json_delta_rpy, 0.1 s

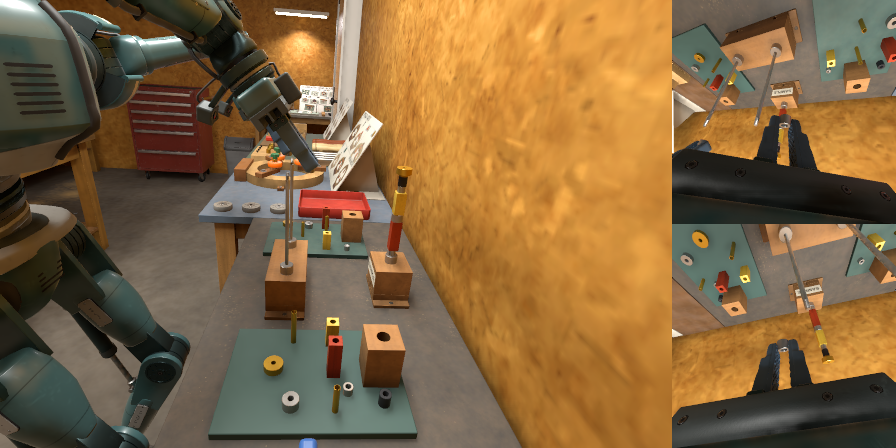R 504 -93 1085, 60 0 -80, -1 100 -1, 13. L 462 90 1067, 52 -30 -80, 50 87 0, 13. Base. Camera 507 -587 1203, 8 91 -40, 100 -6 7

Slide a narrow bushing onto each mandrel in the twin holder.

{"right": {"position": {"x": -4.2, "y": 3.8, "z": -0.2}, "rotation": {"roll": 0.0, "pitch": 0.3, "yaw": 4.1}, "grip": 0.08}, "left": {"position": {"x": 1.2, "y": -7.3, "z": 4.9}, "rotation": {"roll": -0.2, "pitch": 0.1, "yaw": -0.6}, "grip": 0.08}}
